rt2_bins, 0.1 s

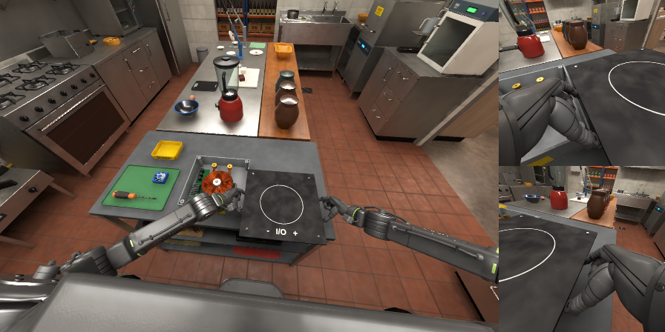R 428 -241 102, 0 56 -83, 100 1 0, 54, tips 14 -7 103, 13 82 106, 5 37 62, -8 34 55, -18 33 50. L 428 62 101, -2 -56 -83, -100 2 1, 54, tips 14 7 103, 13 -82 106, 5 -37 62, -8 -34 56, -18 -33 50. Base. Head 6 51. Camera 129 6 724, 62 6 -78, 10 -99 0

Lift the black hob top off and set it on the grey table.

0 124 117 128 129 128 128 90 128 128 128 128 128 128 128 128 128 128 128 128 128 128 128 125 117 128 128 128 128 89 128 128 128 128 128 128 128 128 128 128 128 128 128 128 128 128 128 128 128 128
